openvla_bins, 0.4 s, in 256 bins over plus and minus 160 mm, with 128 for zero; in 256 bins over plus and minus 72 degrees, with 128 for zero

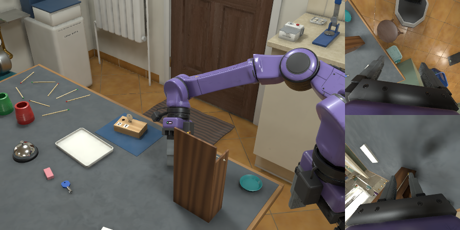R 10 134 1055, -5 99 -9, 50 11 86, 34. L 220 173 571, -1 81 59, 22 58 -79, 94. Camera 1672, 1 -81 -59

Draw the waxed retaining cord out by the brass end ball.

130 141 136 126 128 128 85 128 128 128 128 128 128 255
